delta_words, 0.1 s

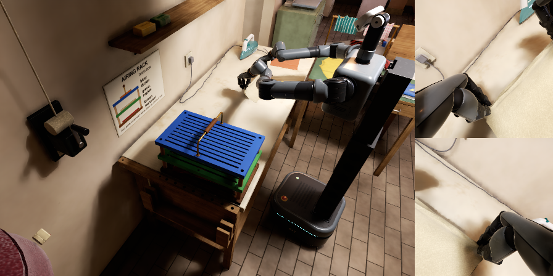R 395 967 1732, 1 100 -1, -82 2 57, 0, tips 16 35 123, 23 46 124, 6 47 124, -13 48 121. L 253 970 1526, 1 100 -1, 72 -2 -70, 0, tips 16 -38 124, 24 -50 125, 6 -49 124, -14 -43 56. Base. Camera 1885, 0 69 73, 100 0 0

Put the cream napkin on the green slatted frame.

R right 4 up 19 near 3 tipaway 0 open 1t504526490i499485493m500492495r500500500 L right 5 up 19 near 3 tipaway 0t504470486i499516493m500512493r500500500 B500500500
